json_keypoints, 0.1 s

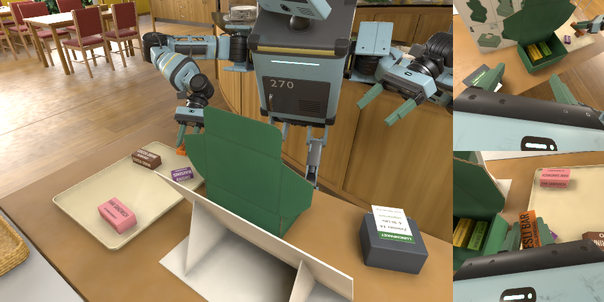R 559 -257 927, 77 4 -63, 5 -100 0, 33. L 497 262 1091, 48 -60 -64, -78 -62 0, 91. Base. Camera 1250 176 1419, -77 -33 -54, -37 93 -3
{"right": {"points": [466.6, -261.9, 1003.0, 558.2, -230.7, 927.2, 560.7, -284.0, 927.1]}, "left": {"points": [439.4, 335.0, 1167.0, 453.3, 228.0, 1090.6, 540.4, 296.8, 1090.7]}, "base": [0.0, 0.0, 0.000]}

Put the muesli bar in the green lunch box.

{"right": {"points": [453.1, -210.8, 1005.7, 545.9, -186.1, 929.4, 545.2, -236.8, 929.0]}, "left": {"points": [439.9, 335.3, 1166.8, 453.8, 228.3, 1090.4, 540.8, 297.1, 1090.4]}, "base": [0.2, 0.2, 0.000]}
